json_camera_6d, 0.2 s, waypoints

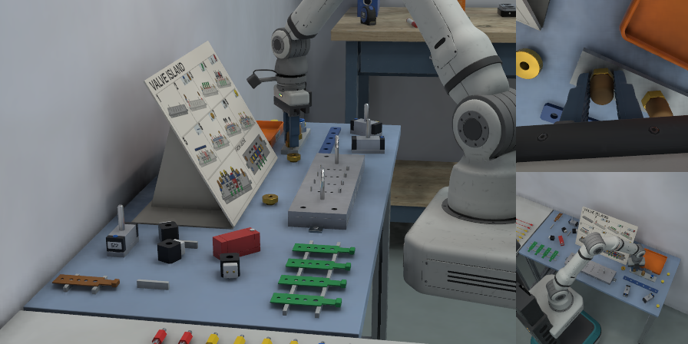R 77 -74 1971, 2 95 31, -31 -29 91, 24. Camera 566, -2 -95 -31
{"arm": {"position": [0.077, -0.074, 1.971], "rotation": [-0.951, 0.115, -0.286, -0.307, -0.287, 0.907], "gripper": 0.024}}

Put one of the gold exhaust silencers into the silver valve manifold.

{"arm": {"position": [0.077, -0.075, 1.971], "rotation": [-0.951, 0.115, -0.286, -0.308, -0.288, 0.907], "gripper": 0.000}}
